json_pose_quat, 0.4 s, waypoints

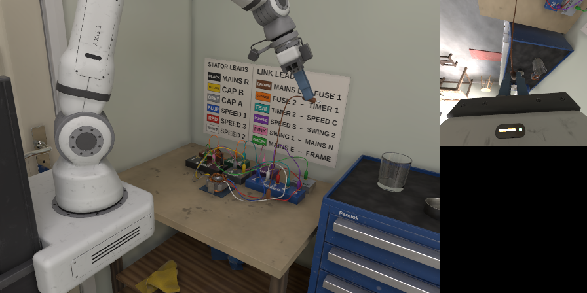R 466 -337 411, 13 -48 -87, 96 27 -1, 11. Base. Camera -376 -642 602, 78 52 -36, 56 -82 3
{"arm": {"position": [0.466, -0.337, 0.411], "rotation": [0.202, 0.585, 0.769, -0.157], "gripper": 0.011}, "base": [0.000, 0.000, 0.000]}

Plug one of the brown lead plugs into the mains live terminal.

{"arm": {"position": [0.464, -0.332, 0.411], "gripper": 0.000}}
